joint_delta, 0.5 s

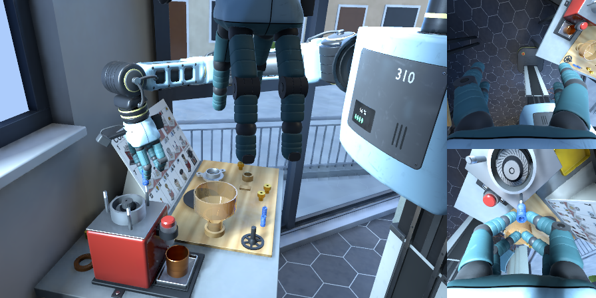R joints 76 42 -76 83 -98 104 -74, 503 -243 247, -18 -9 -98, 40 -91 1, 10, tips 19 -13 131, 19 13 131, -19 7 129, -19 -8 129. L joints 142 43 -109 107 -49 97 -30, 383 152 506, 0 0 -100, 0 -100 0, 112, tips 19 66 131, 19 -66 131, -19 -66 131, -19 66 131. Torso joints 784. Base. Camera 460 435 605, -17 -89 -42, -98 17 3

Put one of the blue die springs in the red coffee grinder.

R489500495498493487498490t500504498i500493497m500499500r500501500 B500500500
